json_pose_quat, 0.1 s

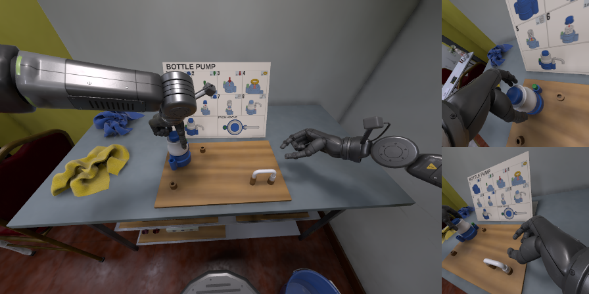R 467 -227 115, 0 82 -57, 100 0 0, 13, tips 15 27 124, 15 67 126, 7 44 74, -10 40 66, -21 39 60. L 535 124 117, 1 0 -100, -74 -67 0, 75, tips 15 -1 124, 24 -91 125, 7 -92 126, -10 -40 66, -21 -39 59. Base. Head -3 37. Camera 150 -6 463, 70 -4 -71, -5 -100 1
{"right": {"position": [0.467, -0.227, 0.115], "rotation": [0.328, -0.625, -0.628, -0.326], "gripper": 0.013, "thumb": [0.015, 0.027, 0.124], "index": [0.015, 0.067, 0.126], "middle": [0.007, 0.044, 0.074], "ring": [-0.010, 0.040, 0.066], "little": [-0.021, 0.039, 0.060]}, "left": {"position": [0.535, 0.124, 0.117], "rotation": [0.000, -0.914, 0.405, -0.004], "gripper": 0.075, "thumb": [0.015, -0.001, 0.124], "index": [0.024, -0.091, 0.125], "middle": [0.007, -0.092, 0.126], "ring": [-0.010, -0.040, 0.066], "little": [-0.021, -0.039, 0.059]}, "base": [0.000, 0.000, 0.000], "head": [-0.047, 0.652]}

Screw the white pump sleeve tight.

{"right": {"position": [0.467, -0.226, 0.115], "gripper": 0.012, "index": [0.015, 0.067, 0.125], "little": [-0.021, 0.040, 0.059]}, "left": {"position": [0.535, 0.124, 0.116], "rotation": [0.000, -0.988, 0.155, 0.001], "gripper": 0.076}, "head": [-0.049, 0.651]}
